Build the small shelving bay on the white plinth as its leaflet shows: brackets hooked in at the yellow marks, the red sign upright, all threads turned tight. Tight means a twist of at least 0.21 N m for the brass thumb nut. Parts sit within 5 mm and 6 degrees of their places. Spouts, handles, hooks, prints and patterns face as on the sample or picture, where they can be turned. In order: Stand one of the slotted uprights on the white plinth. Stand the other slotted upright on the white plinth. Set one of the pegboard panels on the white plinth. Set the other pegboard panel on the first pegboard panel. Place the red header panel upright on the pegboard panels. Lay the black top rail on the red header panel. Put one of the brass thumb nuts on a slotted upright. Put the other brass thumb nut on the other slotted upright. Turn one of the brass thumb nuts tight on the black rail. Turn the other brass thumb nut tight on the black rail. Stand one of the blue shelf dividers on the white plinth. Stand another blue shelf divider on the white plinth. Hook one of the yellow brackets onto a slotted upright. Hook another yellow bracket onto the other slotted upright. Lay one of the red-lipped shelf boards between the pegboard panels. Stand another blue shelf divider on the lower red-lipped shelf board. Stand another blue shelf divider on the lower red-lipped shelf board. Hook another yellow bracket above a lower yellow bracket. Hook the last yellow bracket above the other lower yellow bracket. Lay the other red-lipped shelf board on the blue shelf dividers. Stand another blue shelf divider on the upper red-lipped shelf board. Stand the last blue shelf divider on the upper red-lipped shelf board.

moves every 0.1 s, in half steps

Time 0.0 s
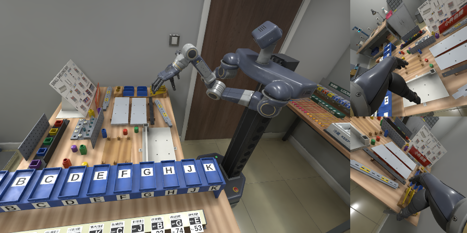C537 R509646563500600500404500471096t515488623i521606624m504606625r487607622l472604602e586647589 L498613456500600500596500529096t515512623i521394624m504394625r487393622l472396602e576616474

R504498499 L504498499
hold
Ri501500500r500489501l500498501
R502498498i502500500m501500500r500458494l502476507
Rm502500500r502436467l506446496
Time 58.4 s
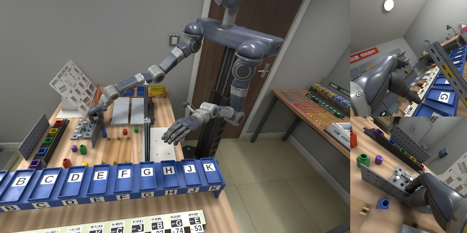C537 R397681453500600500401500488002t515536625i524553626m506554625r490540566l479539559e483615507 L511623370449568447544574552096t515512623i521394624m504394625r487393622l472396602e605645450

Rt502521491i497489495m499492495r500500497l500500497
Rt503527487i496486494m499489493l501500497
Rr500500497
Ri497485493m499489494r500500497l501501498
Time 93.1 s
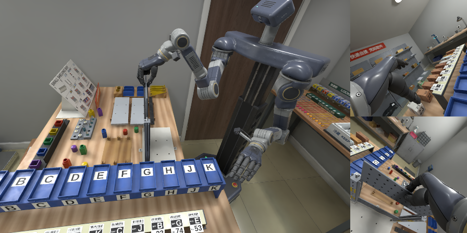C537 R478590422489599499402489482000t516541624i523554626m509554625r491541558l480537557e555602444 L572634342451567444541574553096t515512623i521394624m504394625r487393622l472396602e665653426

R502516502
R502514502
R501514504
R501508504
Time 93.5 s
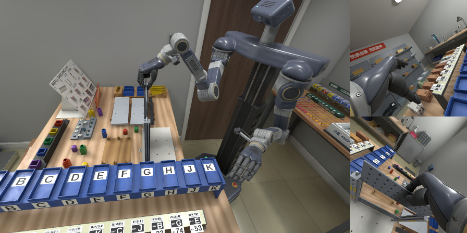C537 R478594422489599499402489482000t516541624i523554626m509554625r491541558l480537557e556605444 L572634342451567444541574553096t515512623i521394624m504394625r487393622l472396602e665653426

hold
hold
R502518502
R502542502
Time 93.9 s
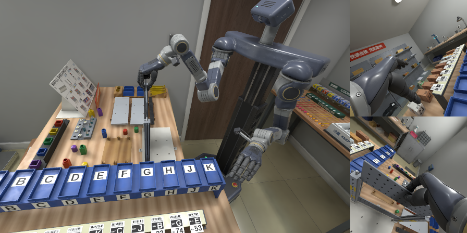C537 R479596422489599499402489482000t516541624i523554626m509554625r491541558l480537557e557606445 L572634342451567444541574553096t515512623i521394624m504394625r487393622l472396602e665653426

R502564502
R500574502
R501578504e523552520
R501578504e525550522
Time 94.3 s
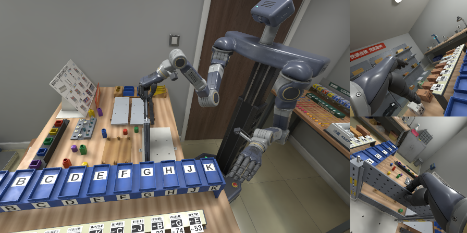C537 R478612422489599499402489482000t516541624i523554626m509554625r491541558l480537557e561618449 L572634342451567444541574553096t515512623i521394624m504394625r487393622l472396602e665653426

R502580502e522550526
R502580502e520548529
R501578504e518544529
R502572502e516538527
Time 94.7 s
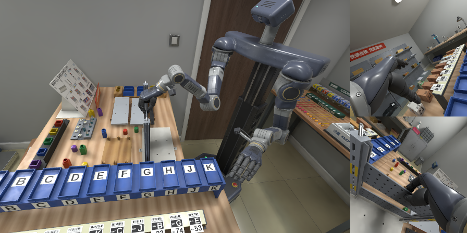C537 R478630423489599499402489482000t516541624i523554626m509554625r491541558l480537557e566628455 L572634342451567444541574553096t515512623i521394624m504394625r487393622l472396602e665653426

R502556502e513528522
R502536502
R502524502
R502518502
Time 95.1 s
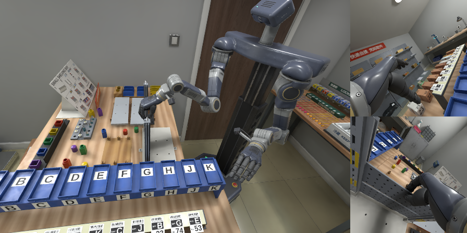C537 R479640422489599499402489482000t516541624i523554626m509554625r491541558l480537557e568633459 L572634342451567444541574553096t515512623i521394624m504394625r487393622l472396602e665653426

R500508502
hold
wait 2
R501502504t501515495i499493498m498493497l500499501
Rt500501500i500499500m500499500l500500501
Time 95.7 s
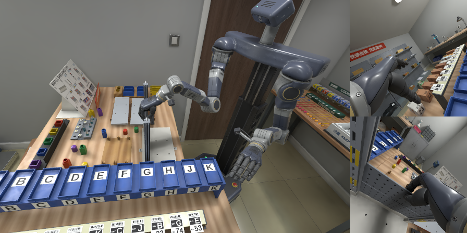C537 R479640422489599499402488482000t516541624i523554626m509554625r491541558l480536558e568634459 L572634342451567444541574553096t515512623i521394624m504394625r487393622l472396602e665653426

Rt500498500i500501500m500501500l500501500
Rt500498500i500503500m501503500l500501499
R500504502t500497499i500505499m500504499
Rt500493499i500508499m500508499r500500502l500500501
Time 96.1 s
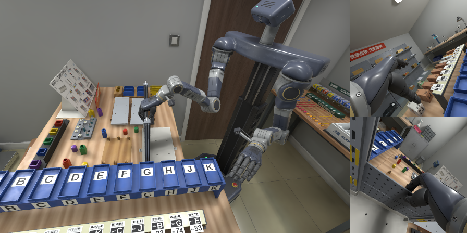C537 R479641422489599499402489482004t516538625i523557626m509557625r491541558l479537557e568634460 L572634342451567444541574553096t515512623i521394624m504394625r487393622l472396602e665653426

Rt499491500i500508500m499508500l500501501
Rt499493500m498506500r500499506l500502502
Ri500502500m498502501l500501501
Rr499499504l500501501
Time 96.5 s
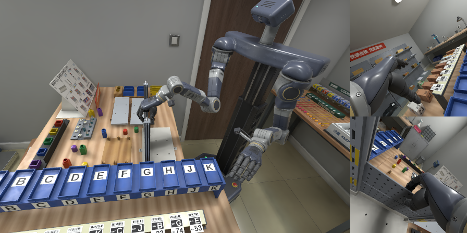C537 R479641422489599499402489482020t515529624i523565626m507565625r491540563l479538559e568634460 L572634342451567444541574553096t515512623i521394624m504394625r487393622l472396602e665653426

hold
Rr500500502
R502490502
R502478502
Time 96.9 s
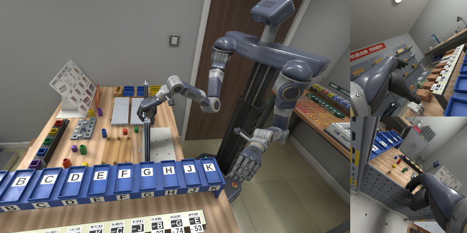C537 R479640422489599499402489482020t515529624i523564625m507564626r490540565l479539560e568634459 L572634342451567444541574553096t515512623i521394624m504394625r487393622l472396602e665653426

R501466504
R499456504
R500454502
R502464502
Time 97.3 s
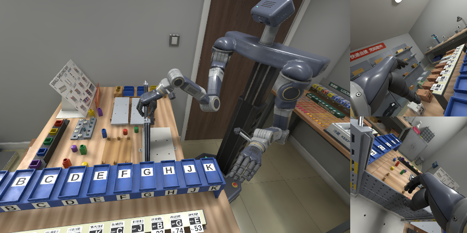C537 R478631422489599499402489482020t515529624i523564625m507564626r490540565l479539560e566630456 L572634342451567444541574553096t515512623i521394624m504394625r487393622l472396602e665653426

R502478502
hold
R502496502
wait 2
Rt500492500i500508500m499508500
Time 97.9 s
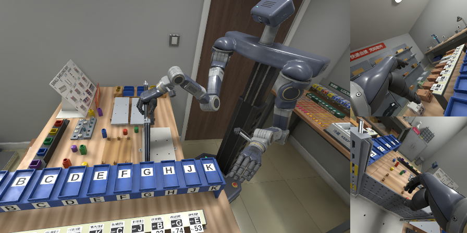C537 R479629422489599499402489482020t515529624i523564625m507564626r490540565l479539560e565628455 L572634342451567444541574553096t515512623i521394624m504394625r487393622l472396602e665653426

Rt500483500i500517500m499517500
Rt500476500i500524500m500524500
Rt500473500i500525500m500525500
Rt501477500i500522500m500526500
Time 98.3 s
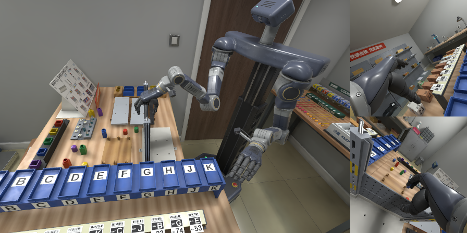C537 R479629422489599499402489482067t515506625i523588626m506588626r490540565l479539560e565628455 L572634342451567444541574553096t515512623i521394624m504394625r487393622l472396602e665653426

Rt500483499
Rt500490498i500507499m500510499
Ri500504498
Ri500504499
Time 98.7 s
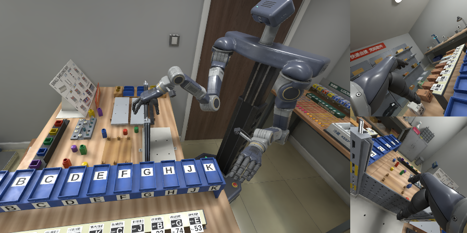C537 R479629422489599499402489482096t515489623i524603625m506606625r490540565l479539560e565628455 L572634342451567444541574553096t515512623i521394624m504394625r487393622l472396602e665653426

hold
hold
hold
hold
R489488508500498500500t500513501i500488501m500491500 L510498498
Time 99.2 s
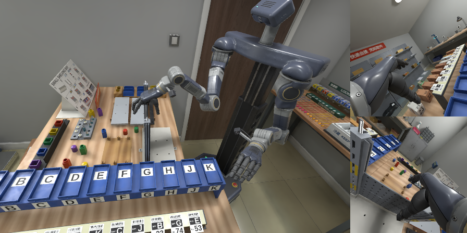C537 R478629423489599499402489482096t515488623i524606624m506606625r490540565l479539560e565628455 L572634342451567444541574553096t515512623i521394624m504394625r487393622l472396602e665653426

R473474516500496498500t500517501i500485501m500488500 L521496493498496502500
R455462527501494496500t500515501i500486500m500488500 L537496486497494504500
R441456537501492496500t500512500i500489500m500488500 L548500477499492504500
R434464546499490496500t500514500i500487500m500488500e440454493 L560500469497490506500
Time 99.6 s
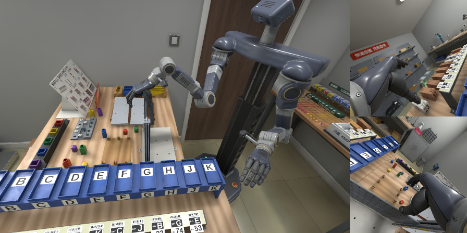C537 R468621429492600499403492477066t515507624i524587625m506590625r490540565l479539560e556621453 L581634337452565441536576554096t515512623i521394624m504394625r487393622l472396602e670651427

R434478548499490494500t500513500i500487500m500488500 L564500466497488506500
R451494539499492496500t500512500i500488500m500488500 L555500472499490504500
R471506528498496498500t500509500i500488500m500488500 L537500482500494502500
R488508514t500509500i500488500m500488500 L520500491
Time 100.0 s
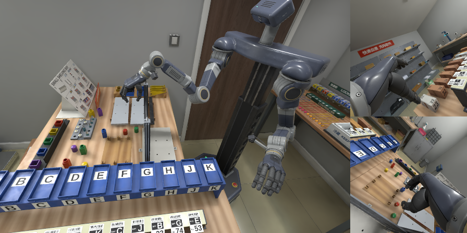C537 R458620436495600498404495472036t515521624i524571625m506575625r490540565l479539560e547616454 L591634331454563438531577556096t515512623i521394624m504394625r487393622l472396602e676649428

R497502506500498500500t500509500i500495500m500488500
Rt500503500i500495500m500495500
Rt500503500i500498500m500495500
Rt500502499m500498499
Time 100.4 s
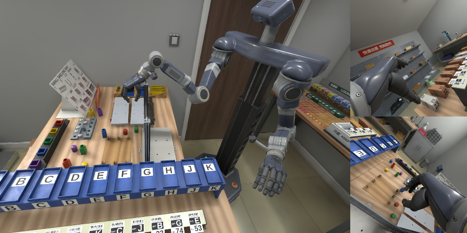C537 R458621436495600498404495471023t515527624i524565625m506566625r490540565l479539560e547616454 L591634331454563438531577556096t515512623i521394624m504394625r487393622l472396602e676648428

Rt500502500m500498500
Rt500506499i500496499m500497499 B502494498
Rt500501500i500499500m500500501 B507484494
Rt500504499i500497499m500498499 B512472489
